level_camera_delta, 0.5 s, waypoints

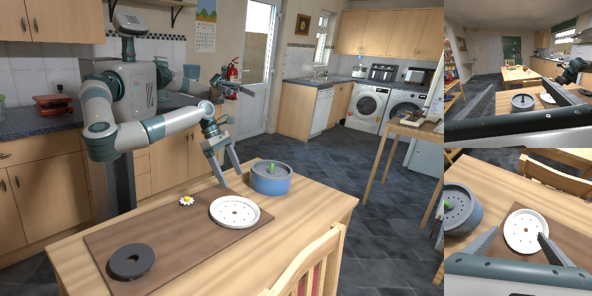R 63 457 836, 45 86 -25, -49 1 -87, 108. L 116 234 1299, 50 7 -86, -85 -13 -51, 128. Base. Camera 583, 2 38 93, 100 -6 0

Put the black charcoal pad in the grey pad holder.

R338515345500536500500 L500500500500500500500 B500500500
